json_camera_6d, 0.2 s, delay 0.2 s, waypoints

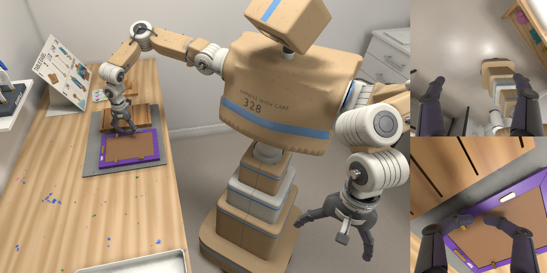R -362 -14 1237, 0 74 67, 94 23 -25, 16, tips 0 -17 130, 0 16 131. L 280 228 602, 0 74 67, -86 -34 38, 126, tips 0 75 146, 0 -74 147. Base. Camera 857, 0 -74 -67
{"right": {"position": [-0.362, -0.014, 1.237], "rotation": [0.337, -0.630, 0.700, 0.942, 0.227, -0.249], "gripper": 0.016, "thumb": [0.000, -0.017, 0.130], "index": [0.000, 0.016, 0.131]}, "left": {"position": [0.280, 0.228, 0.602], "rotation": [-0.515, 0.580, -0.631, -0.857, -0.345, 0.383], "gripper": 0.126, "thumb": [0.000, 0.075, 0.146], "index": [0.000, -0.074, 0.147]}, "base": [0.000, 0.000, 0.000]}

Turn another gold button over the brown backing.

{"right": {"position": [-0.315, -0.025, 1.247], "rotation": [0.918, -0.266, 0.294, 0.397, 0.620, -0.677], "gripper": 0.016, "thumb": [0.000, -0.016, 0.129], "index": [0.000, 0.015, 0.131]}, "left": {"position": [0.280, 0.228, 0.602], "rotation": [-0.515, 0.579, -0.633, -0.857, -0.346, 0.381], "gripper": 0.126, "thumb": [0.000, 0.075, 0.146], "index": [0.000, -0.074, 0.147]}, "base": [0.000, 0.000, 0.000]}
